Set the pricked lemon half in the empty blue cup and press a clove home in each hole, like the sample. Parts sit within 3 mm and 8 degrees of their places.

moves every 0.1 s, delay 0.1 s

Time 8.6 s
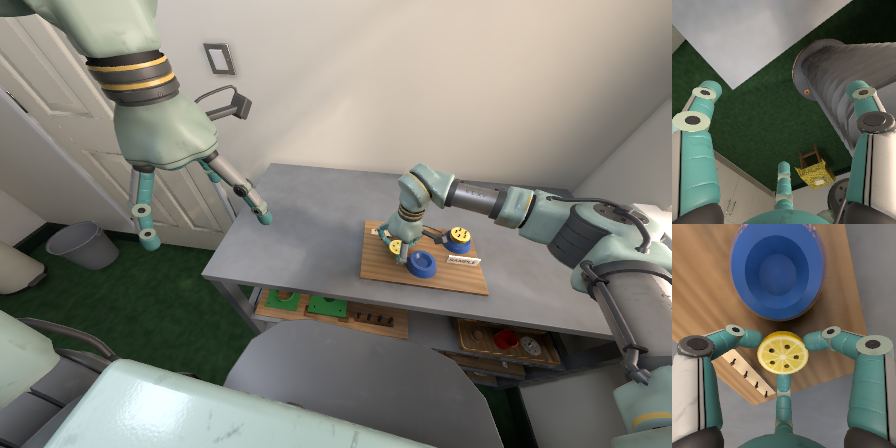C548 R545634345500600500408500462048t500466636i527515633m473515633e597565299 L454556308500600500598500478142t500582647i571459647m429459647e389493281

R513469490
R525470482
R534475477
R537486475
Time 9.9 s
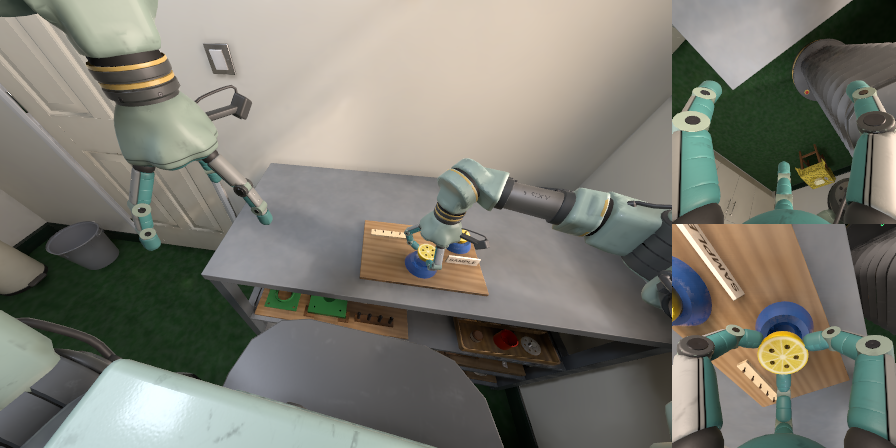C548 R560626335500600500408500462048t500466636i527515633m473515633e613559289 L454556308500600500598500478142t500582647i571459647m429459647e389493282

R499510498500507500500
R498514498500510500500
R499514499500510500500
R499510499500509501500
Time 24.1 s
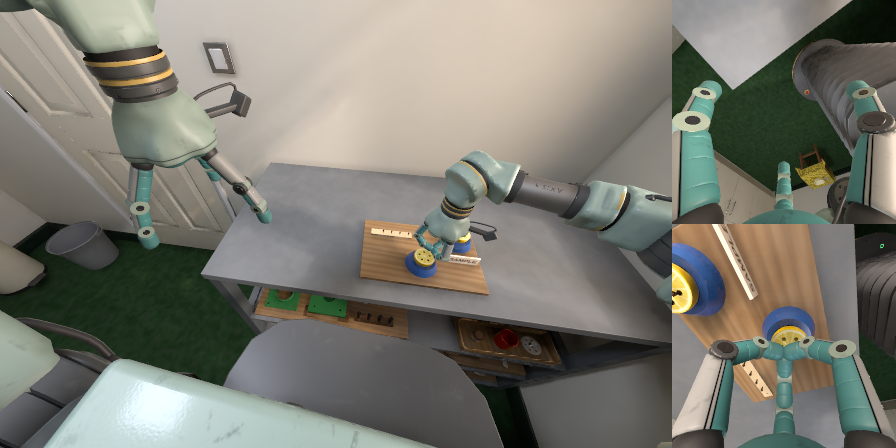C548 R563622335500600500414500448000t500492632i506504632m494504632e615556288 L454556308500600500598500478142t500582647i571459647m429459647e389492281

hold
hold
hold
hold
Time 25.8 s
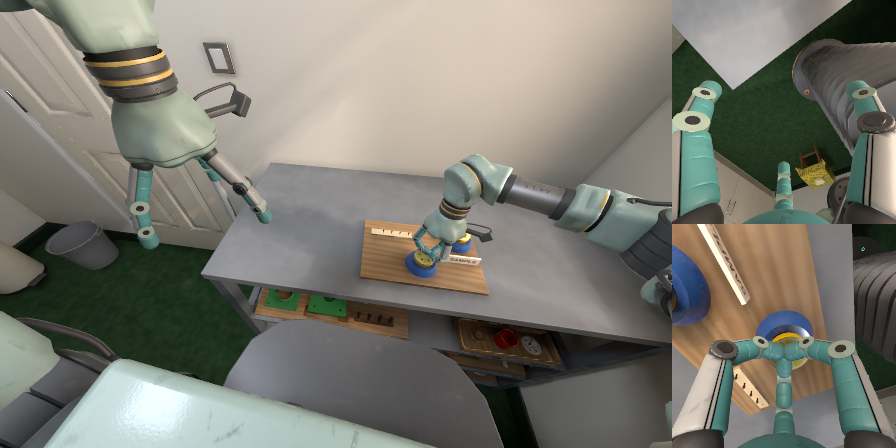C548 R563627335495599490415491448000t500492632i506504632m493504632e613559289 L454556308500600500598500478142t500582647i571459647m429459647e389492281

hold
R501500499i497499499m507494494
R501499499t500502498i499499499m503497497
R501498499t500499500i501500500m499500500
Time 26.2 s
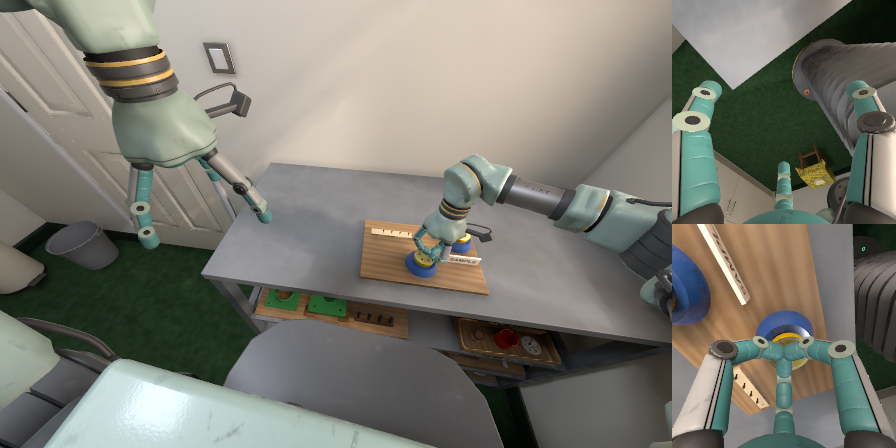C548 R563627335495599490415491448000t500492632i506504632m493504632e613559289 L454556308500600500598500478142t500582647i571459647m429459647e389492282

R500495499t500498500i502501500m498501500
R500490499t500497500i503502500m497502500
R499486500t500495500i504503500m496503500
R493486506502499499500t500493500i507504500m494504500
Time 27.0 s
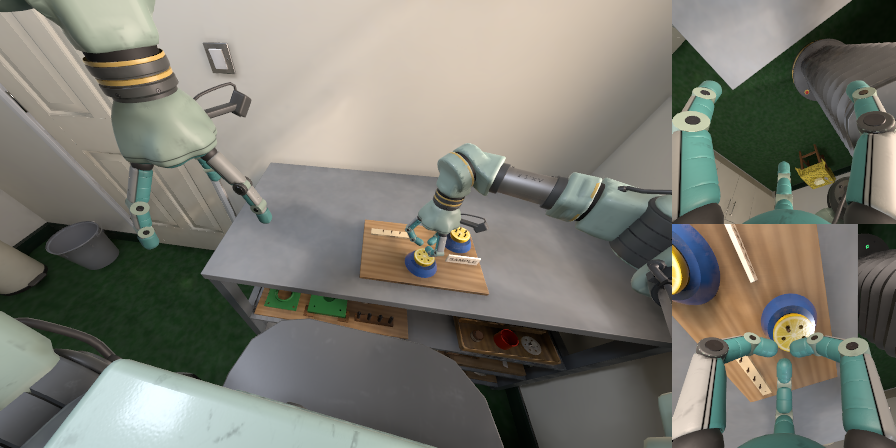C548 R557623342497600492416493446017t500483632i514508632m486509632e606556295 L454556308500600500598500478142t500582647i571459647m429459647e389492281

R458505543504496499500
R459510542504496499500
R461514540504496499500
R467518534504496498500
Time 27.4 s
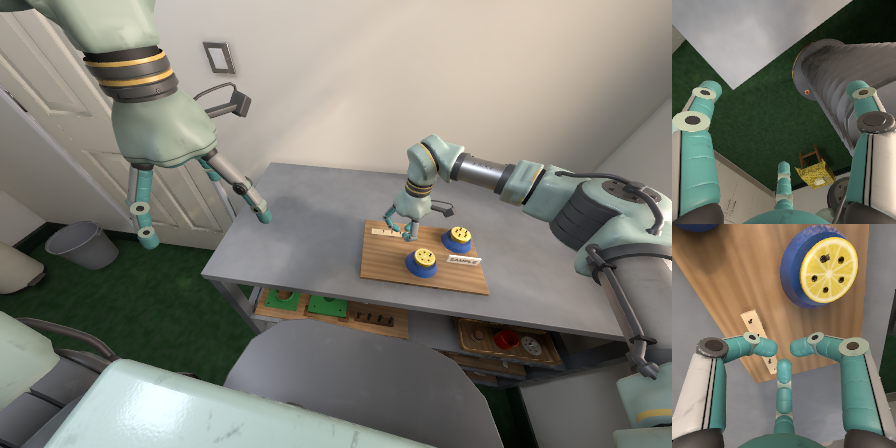C548 R546625354498600495418495443017t500483632i514508633m486509632e594557302 L454556308500600500598500478142t500582647i571459647m429459647e389492281

R474518526505496498500
R483516516
R490512509503498500500
R496507504
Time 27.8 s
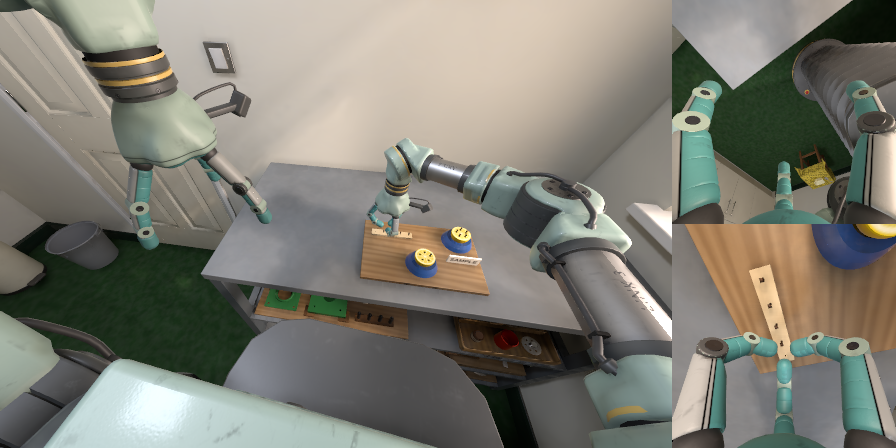C548 R538631363500600499421499439017t500483632i514508633m486509632e581560307 L454556307500600500598500478142t500582647i571459647m429459647e389492281

hold
hold
hold
hold
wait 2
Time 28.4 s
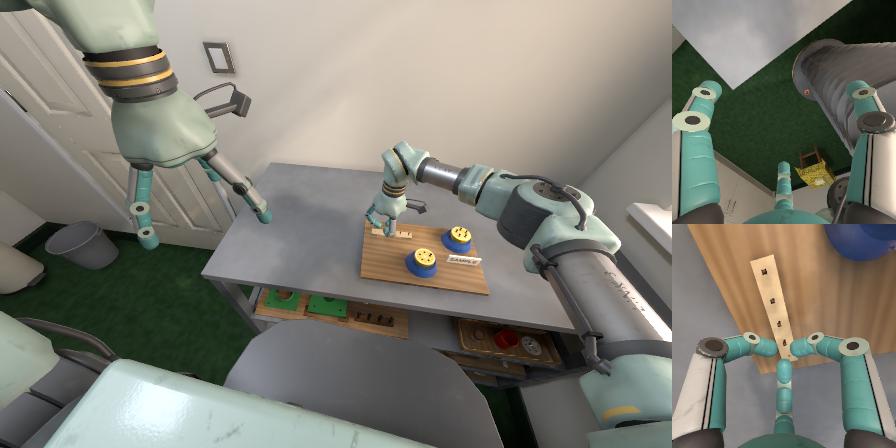C548 R537633364500600500421500439017t500483632i514508633m486509632e578562308 L454556308500600500598500478142t500582647i571459647m429459647e389492281

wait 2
R501504498t500505500i496498500m504497500
R501510498
R501511498i496498500
R501509498t500504500i496497500m504498500
Rt500504500i496497500m504498500
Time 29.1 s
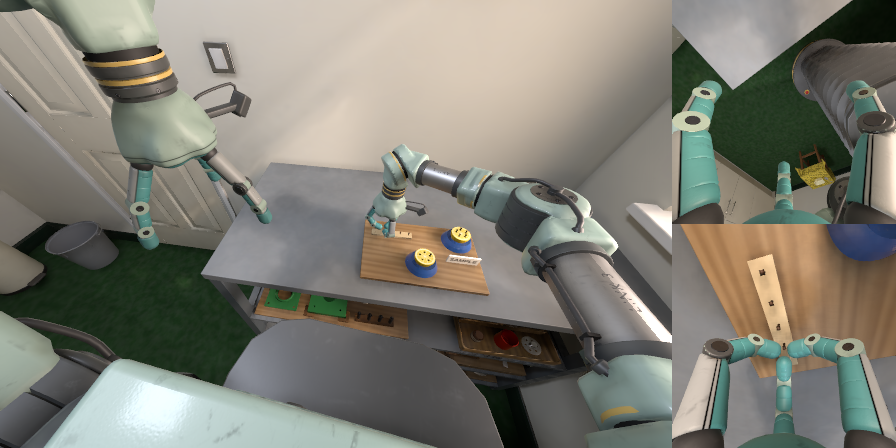C548 R537635364500600500421500439009t500488632i511506633m489506632e578564308 L454556308500600500598500478142t500582647i571459647m429459647e389492281

Rt500504500i496497500m504498500
Rt500504501i495498500m504497500
Rt500499500i499500499m500500499
Rt500501498i496498497m503498497
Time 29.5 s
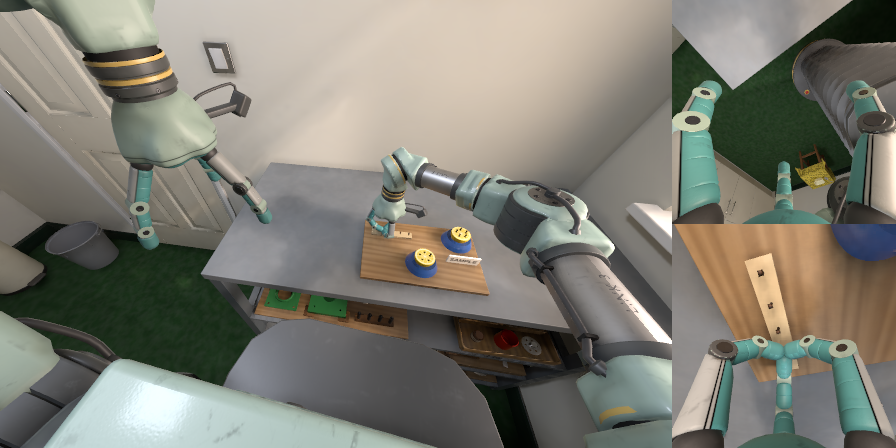C548 R537636364500600500421500439001t500492633i507504633m493504633e578564307 L454556308500600500598500478142t500582647i571459647m429459647e389492281

Rt500504496i494497494m506496494
Rm507496495
Rt500503499i497498498m503498498
R501497499t500503498m504498497
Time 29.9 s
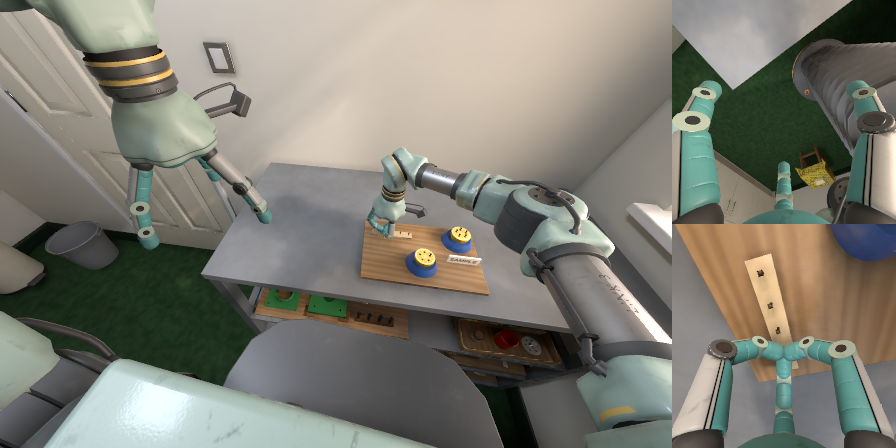C548 R537636364500600500421500439000t500492632i506504632m493504632e578564308 L454556308500600500598500478142t500582647i571459647m429459647e389492281

R501493498i496497497m505497497
R501488499t500504497i495496496
R500482498t500505497m506496496
R503476494500499500500i494495495m507496495
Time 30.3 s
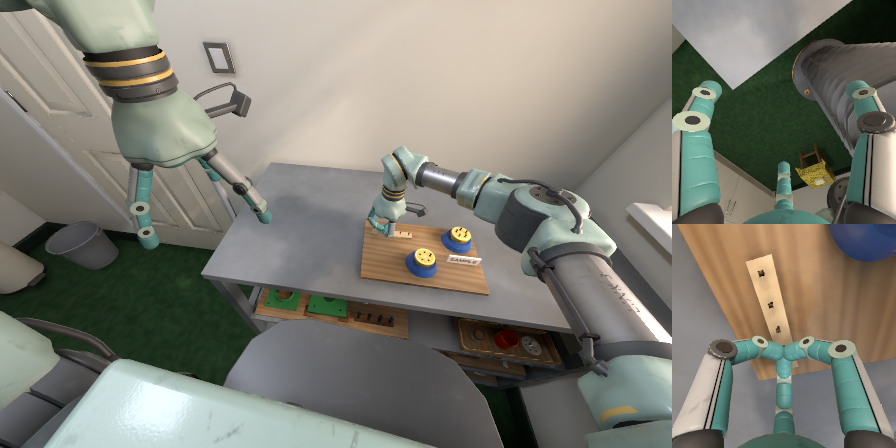C548 R537635364500600500421500439000t500492632i506504632m493504632e579564307 L454556308500600500598500478142t500582647i571459647m429459647e389492281

R509471486500498500500
R518470473500497500500
R527472459500496500500
R534477447500496500500
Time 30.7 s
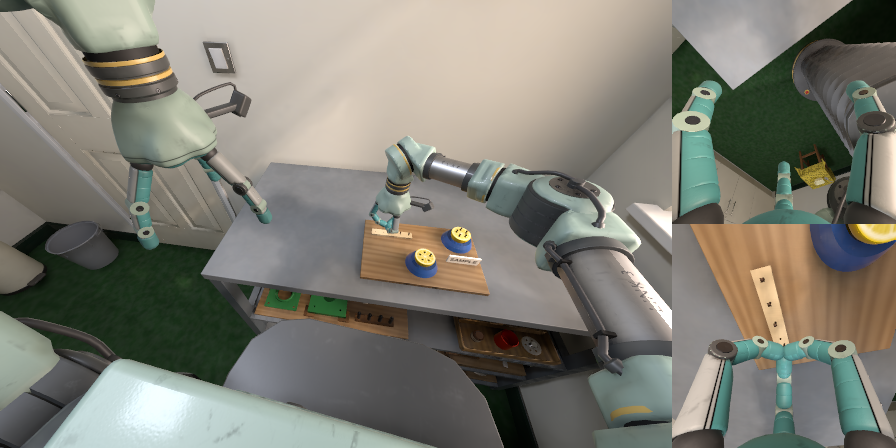C548 R539627361500600500422500438000t500492632i506504632m493504632e584558306 L454556307500600500598500478142t500582647i571459647m429459647e389492281

R539483441500496500500
R538490442500496500500
R534496448499496500500
R526500458499496500500
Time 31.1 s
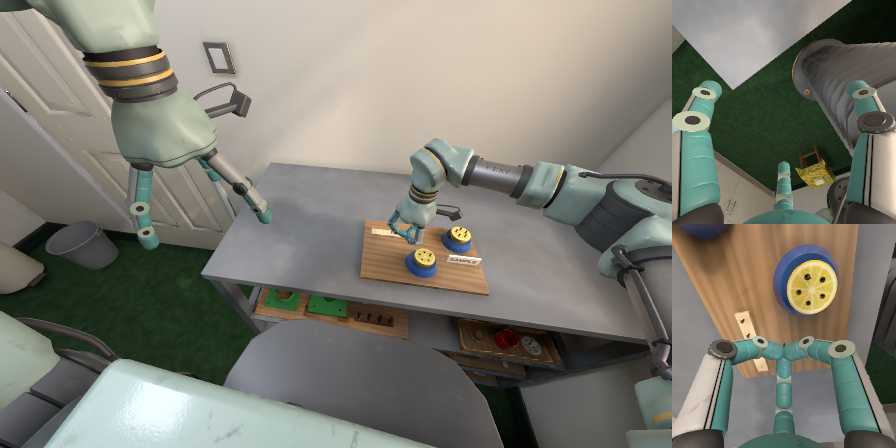C548 R551621342500600501425500434000t500492632i506504632m493504632e606554295 L454556308500600500598500478142t500582647i571459647m429459647e389492281

R519502469
R512502480
R506501489500499500500
hold
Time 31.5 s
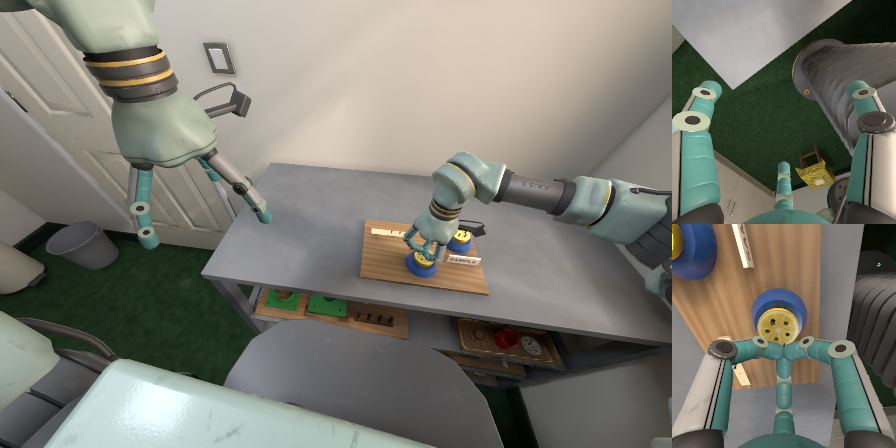C548 R557622333500600500427500432000t500492632i506504632m493504632e613554290 L454556308500600500598500478142t500582647i571459647m429459647e389492281

Rt500506496i495494495m506496496
hold
hold
hold
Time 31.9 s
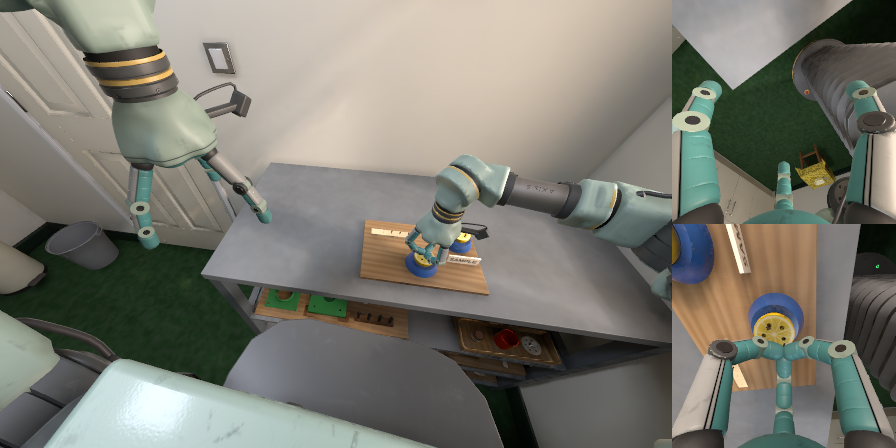C548 R557622332500600500427500431000t500492632i506504632m493504632e613554289 L454556308500600500598500478142t500582647i571459647m429459647e389492281

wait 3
R501500499501500501500
R501503499502500503500
R502505499503500505500
R502506499504500506500
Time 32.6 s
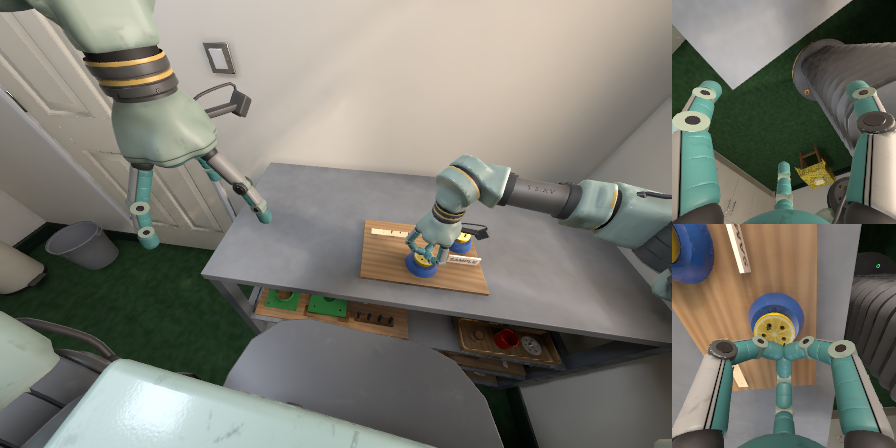C548 R557622332499600501427500431000t500492632i506504632m493504632e613555289 L454556308500600500598500478142t500582647i571459647m429459647e389492281

R501507499504500505500
R501507499
R500507498
R500506499
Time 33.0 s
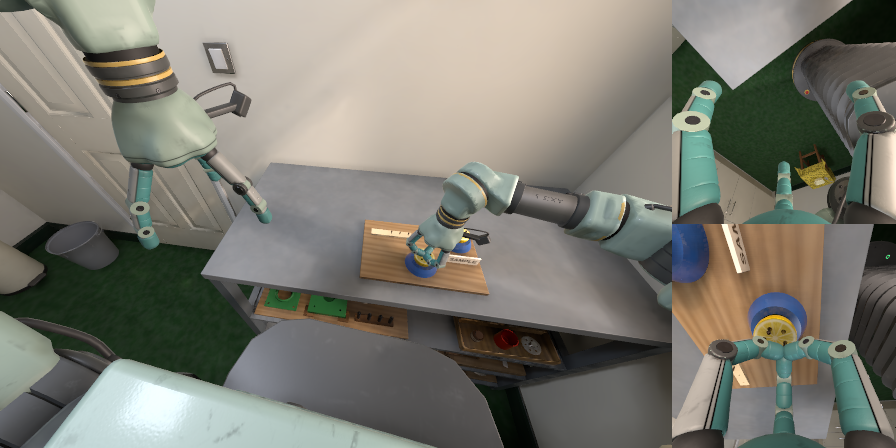C548 R557625333493600505427499431000t500492632i506504632m493504632e616558286 L454556308500600500598500478142t500582647i571459647m429459647e389492281

R500505499
R500505499
hold
R500502499
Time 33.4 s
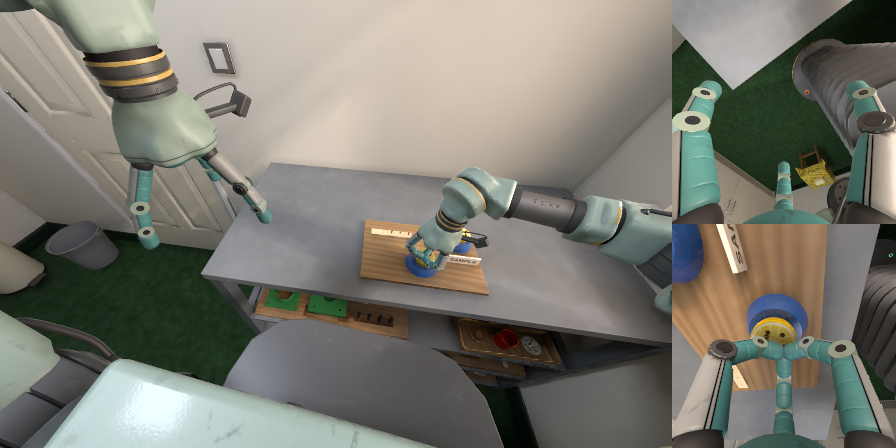C548 R558627333493600505427499431000t500492632i506503632m493504632e616560286 L454556308500600500598500478142t500582647i571459647m429459647e389492281

hold
hold
R500501498i497494496m504496496
Rt500505496i498495497m503497498
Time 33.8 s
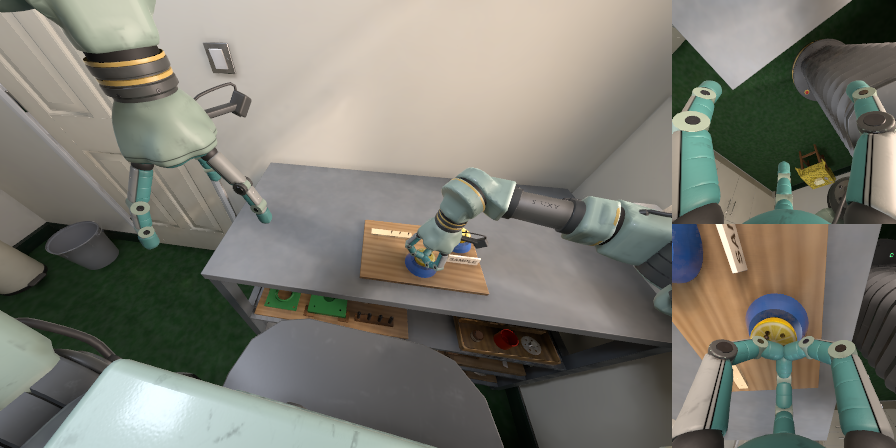C548 R557627333493600505427499431000t500492632i506504632m493504632e616560286 L454556308500600500598500478142t500582647i571459647m429459647e389492282

Rt500504497i499496498m502498499
R499501498m501498499
Rt500503497i499497498
Rt500503498i500497499
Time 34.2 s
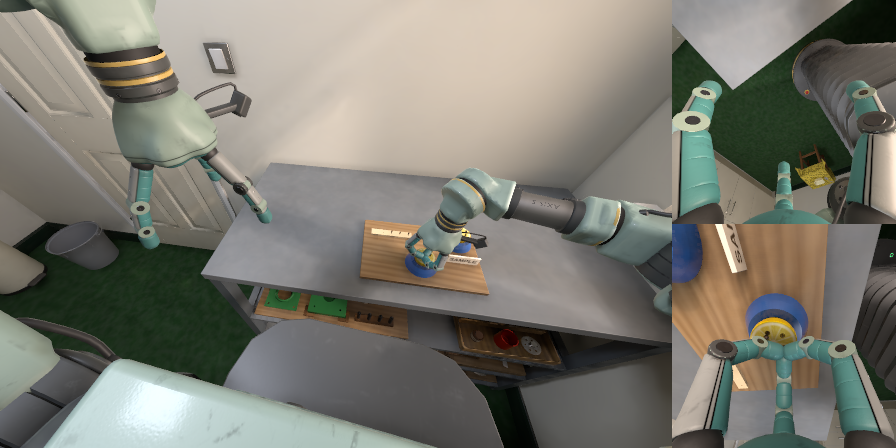C548 R557627333493600505427499431000t500491632i506503632m493504632e616560286 L454556308500600500598500478142t500582647i571459647m429459647e389492282

R500501498i500498499m500498500
Rt500503498m500499500
hold
hold
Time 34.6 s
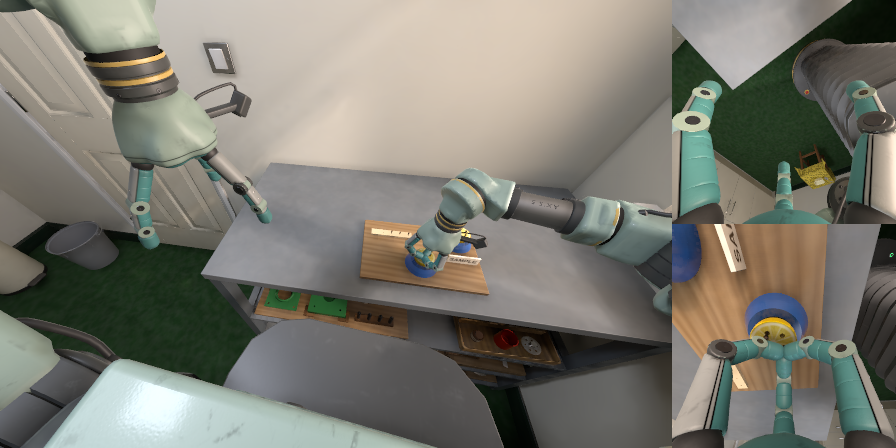C548 R557627333493600505427499431000t500491632i506503632m493504632e616560286 L454556308500600500598500478142t500582647i571459647m429459647e389492282

Rt500502499i500498500
R500501499
hold
hold
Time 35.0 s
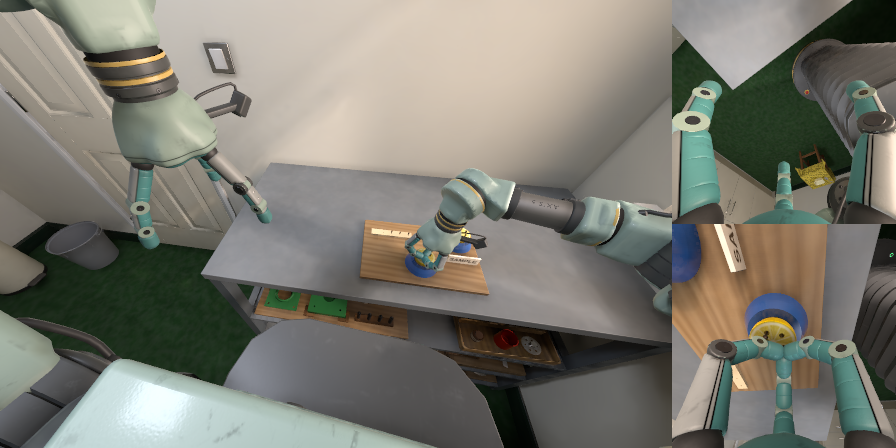C548 R557627333493600505427499431000t500491632i506503632m493504631e616560286 L454556308500600500598500478142t500582647i571459647m429459647e389492282

R499500499
hold
hold
hold
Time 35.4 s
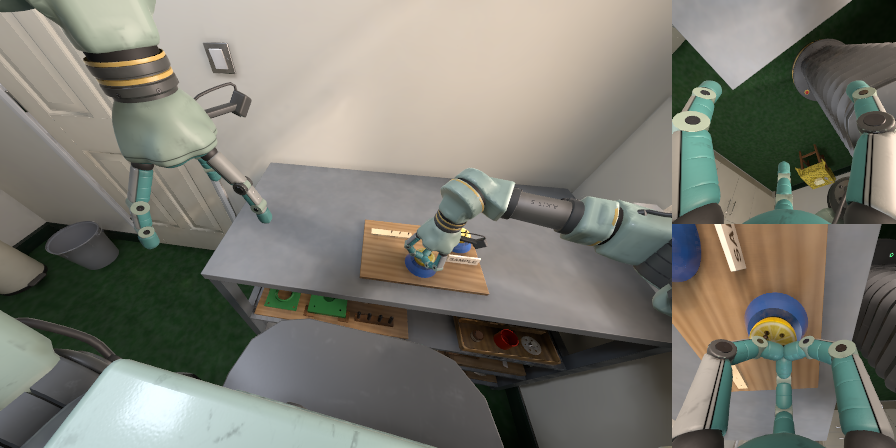C548 R557627333493600505427499431000t500491632i506503632m493504632e616560286 L454556308500600500598500478142t500582647i571459647m429459647e389492282

R500498499t500501500i500499500
R500497498t500499500i501500500m499500500
R500495498t500498500i502501500m498501500
R500490498t500496500i503502500m497502500
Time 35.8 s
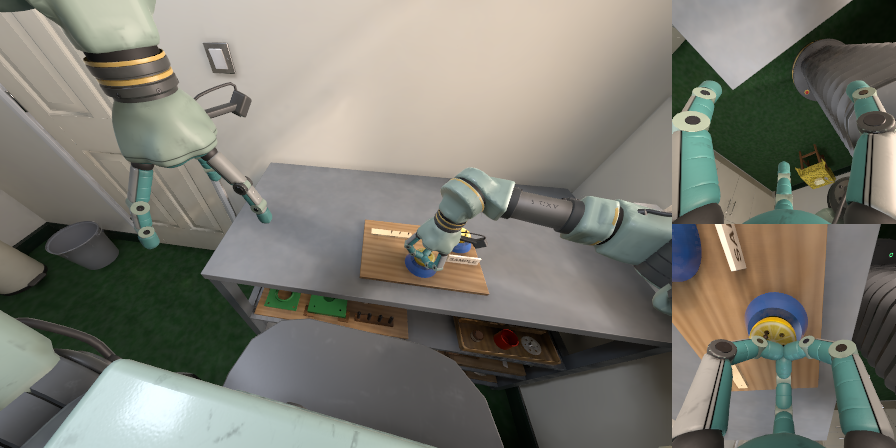C548 R557627333493600505427499431001t500491632i507503632m493504632e616560286 L454556308500600500598500478142t500582647i571459647m429459647e389492281

R499486501t500493500i507504500m494504500
R495486510499503499500m494504501
R489489523498506498500t500496501i505503501
R481495539498508498500
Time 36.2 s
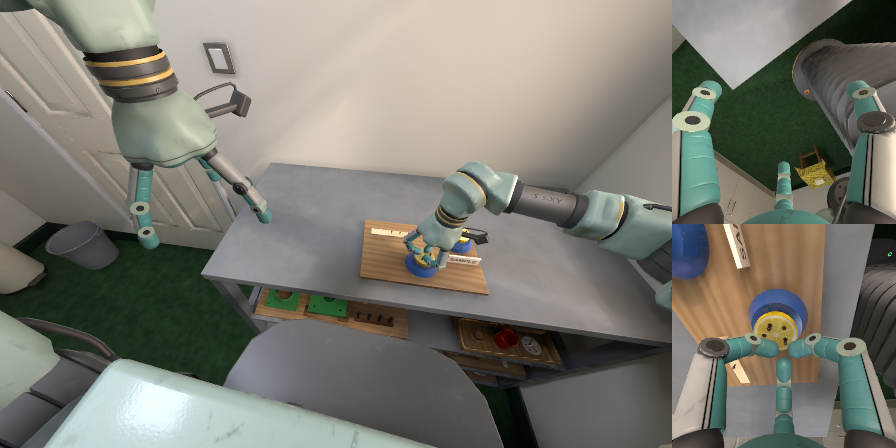C548 R556623335494600505426499433016t500484632i513507632m487508632e614557289 L454556308500600500598500478142t500582647i571459647m429459647e389492282

R476501551498509498500
R473509558498509497500
R473514558498509497500
R477519548498509497500
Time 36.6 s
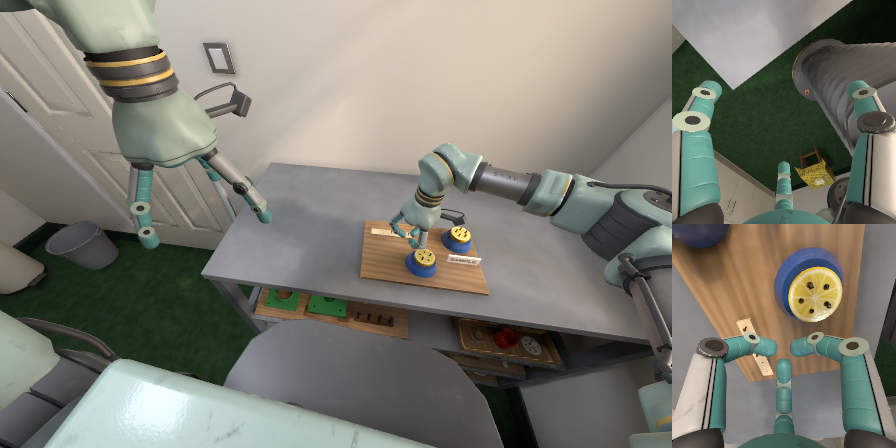C548 R548625352497600502420499441017t500483633i514508633m486508632e598558300 L454556308500600500598500478142t500582647i571459647m429459647e389492281

R482520537498509497500
R488518523499507498500
R493514514500505498500
R498509506
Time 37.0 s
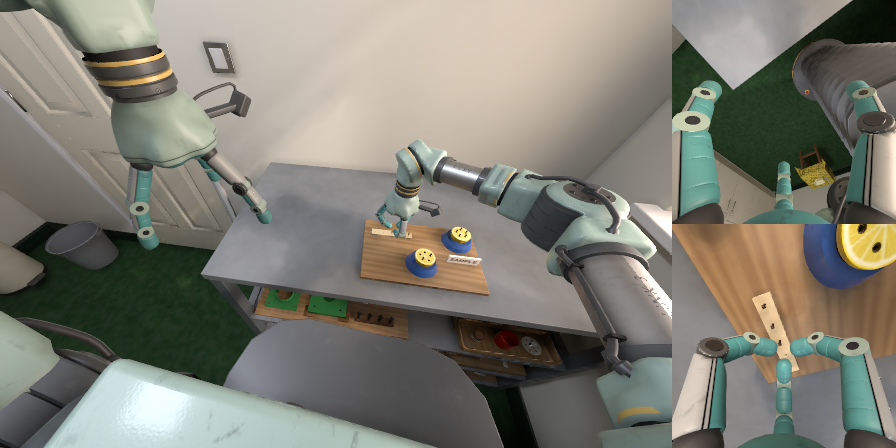C548 R543631362500600500415500447017t500483633i514508633m486508632e585561305 L454556307500600500598500478142t500582647i571459647m429459647e389492281

hold
hold
hold
hold
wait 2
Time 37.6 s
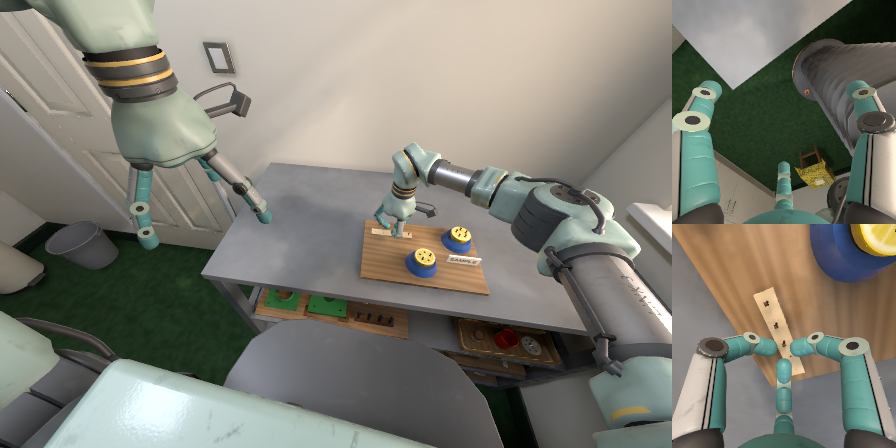C548 R543633363501600500414500448017t500483633i514508633m486508632e584562306 L454556308500600500598500478142t500582647i571459647m429459647e389492281

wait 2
R500504499t500506500i495498500m504498500
R500508499
R500510499i495498500m504498500
R501507499t500505500i495497500m504497500
Rt500505500i495497500m504497500
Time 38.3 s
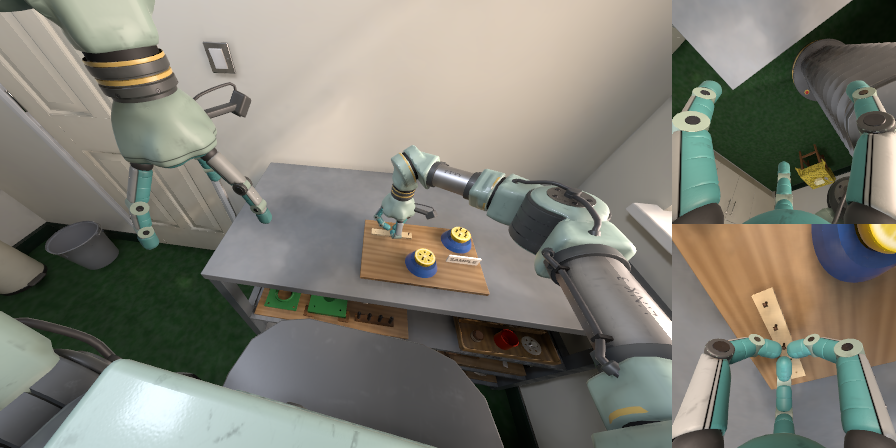C548 R543635363500600500414500448007t500489633i510506633m489506633e583564306 L454556308500600500598500478142t500582647i571459647m429459647e389492281

R501501498t500505500i495497500m504497500
Rm505498500
Rt500501499i498499498m501500499
Rt500503497i495497495m504498496
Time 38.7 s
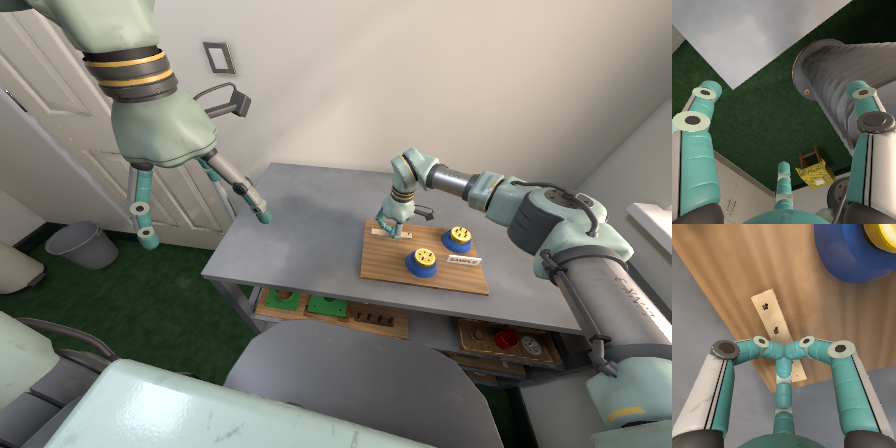C548 R543636363500600500414501448000t500492634i506504634m493504634e583564306 L454556308500600500598500478142t500582647i571459647m429459647e389492281

Rt500504497i495496495
hold
Rm504498497
R500497498
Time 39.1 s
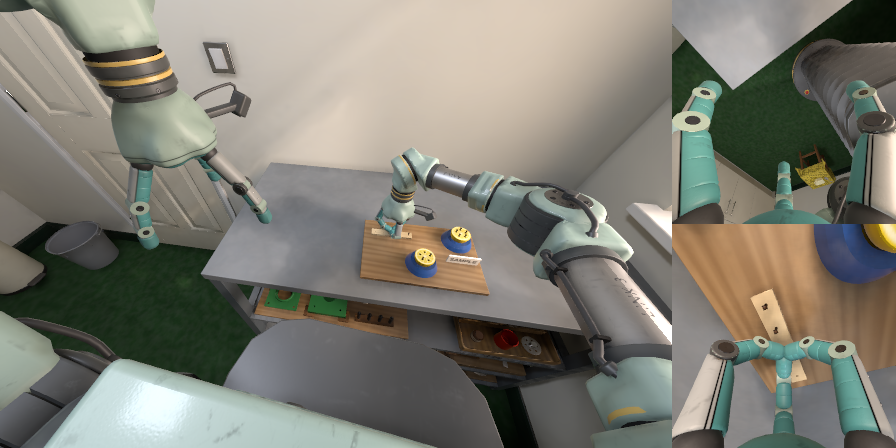C548 R543636363501600500414500448000t500492633i506504633m493504632e583564306 L454556308500600500598500478142t500582647i571459647m429459647e389492281

R500494498
R500488499
R501482499t500505497i495496496m505497497
R503476496500502500500i494495495m505497496
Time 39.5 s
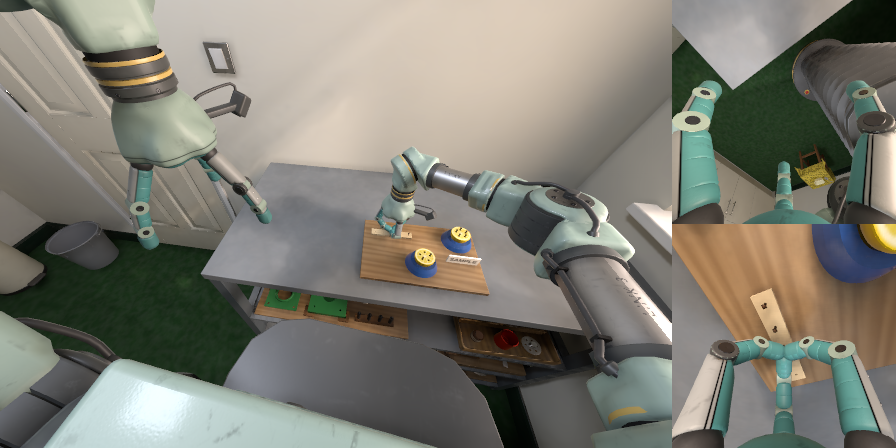C548 R543635363501600500414500448000t500492633i506504633m493504632e583563306 L454556308500600500598500478142t500582647i571459647m429459647e389492281

R507472489500504500500
R514471479500507501500
R522472468500508501500
R529477460500509501500
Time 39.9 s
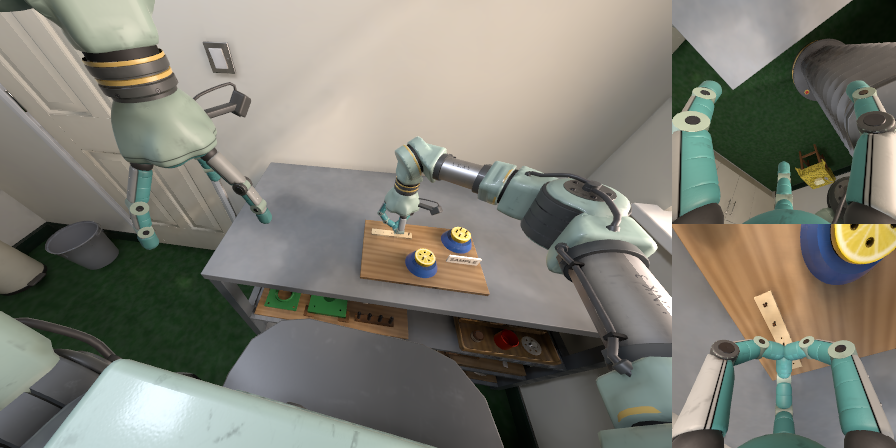C548 R544628361500600500413500451000t500493633i506504633m493504632e587559305 L454556307500600500598500478142t500582647i571459647m429459647e389492281

R533483454500509500500
R532490454499509500500
R529495458499508500500m505496496
R523500466499507500500t500506496m506496496
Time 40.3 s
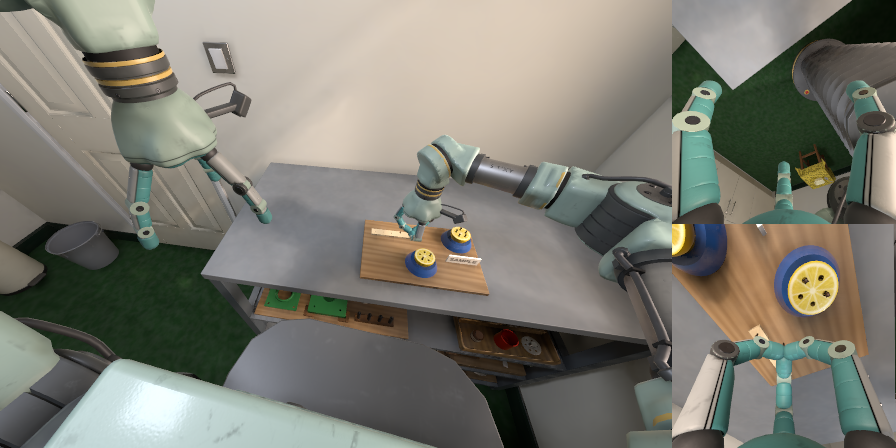C548 R554622348500600501408500460000t500493633i506504633m493504632e603555297 L454556308500600500598500478142t500582647i571459647m429459647e389492281

R517502475500506500500t500505496m505496496
R510503483
R505501491i494495496
hold
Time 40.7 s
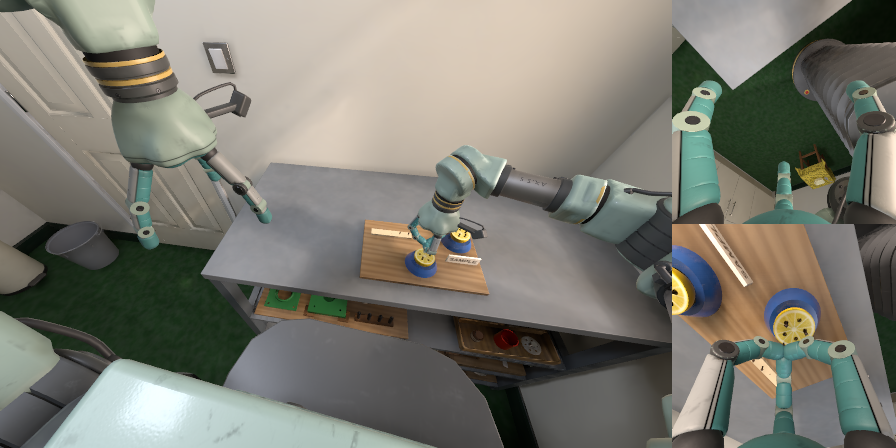C548 R560622339500600500406500466000t500492633i506504633m493504632e611556291 L454556308500600500598500478142t500582647i571459647m429459647e389492281

hold
hold
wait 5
R501500499500500502500
R502502499500500505500
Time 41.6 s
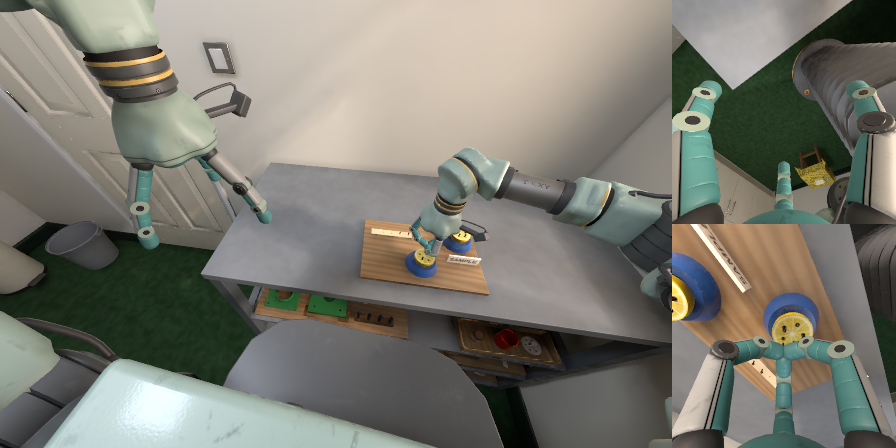C548 R560622338500600500406500467000t500492633i506504633m493504632e612556290 L454556308500600500598500478142t500582647i571459647m429459647e389492281

R503505499500500507500
R502507499501500508500
R502507499501500506500
R501507499
